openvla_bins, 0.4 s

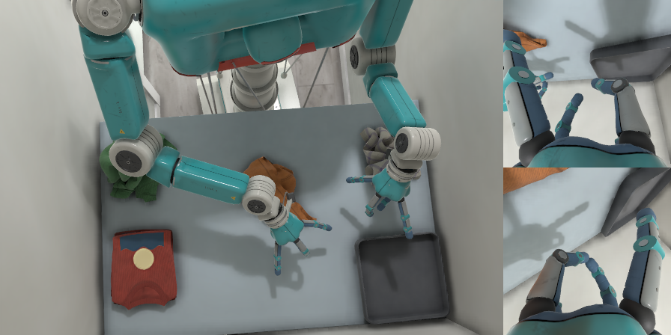R 132 209 1023, 54 69 49, 36 34 -87, 0, tips 0 -6 119, 83 0 118, 0 6 118, -85 0 118. L 300 101 981, -18 70 69, 79 -32 53, 22, tips 0 17 123, 96 0 109, 0 -18 123, -96 0 109. Base. Camera 1932, 0 -13 -99

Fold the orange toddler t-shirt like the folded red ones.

129 117 130 141 92 110 77 128 117 129 133 128 124 128 140 130 123 128 124 128 128 128 128 128 128 45 128 128 128 128 128 128 128 128 128 128 128 128 128 128 128
